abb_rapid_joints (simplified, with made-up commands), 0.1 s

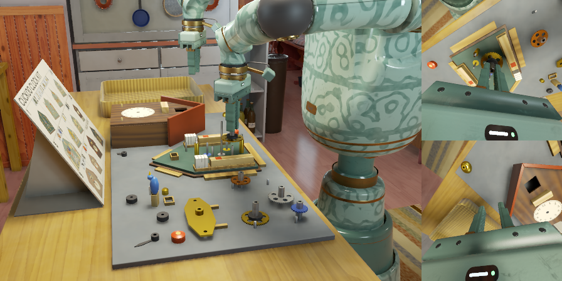R joints 121 66 -126 118 -113 89 -128, 399 -330 177, 0 0 -100, 50 86 0, 29. L joints 96 17 -108 110 110 -87 79, 370 30 112, 0 0 -100, 64 77 0, 11. Torso joints 387. Base. Camera 641 1027 475, -20 -91 -36, -98 21 -1
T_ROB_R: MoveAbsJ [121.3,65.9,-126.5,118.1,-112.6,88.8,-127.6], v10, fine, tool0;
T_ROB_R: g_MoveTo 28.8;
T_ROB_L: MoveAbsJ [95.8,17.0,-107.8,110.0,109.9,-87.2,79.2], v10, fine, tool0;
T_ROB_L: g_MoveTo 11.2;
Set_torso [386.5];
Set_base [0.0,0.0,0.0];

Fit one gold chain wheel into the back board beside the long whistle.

T_ROB_R: MoveAbsJ [121.2,65.9,-126.5,118.0,-112.6,88.8,-127.6], v10, fine, tool0;
T_ROB_L: MoveAbsJ [94.7,16.9,-108.1,109.5,108.5,-86.7,78.8], v60, fine, tool0;
T_ROB_L: g_MoveTo 0.0;
Set_base [-0.1,0.1,0.0];
